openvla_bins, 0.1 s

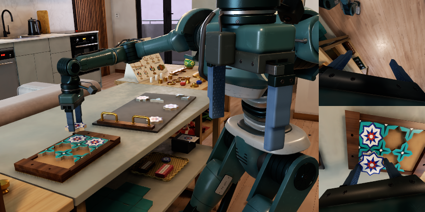R -301 66 1155, 3 95 30, -9 30 -95, 66. L 104 20 406, 3 96 29, 36 26 -90, 110. Base. Camera 479, -3 -96 -29

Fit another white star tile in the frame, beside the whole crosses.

121 136 118 128 126 126 140 128 128 128 128 128 128 255 128 128 128
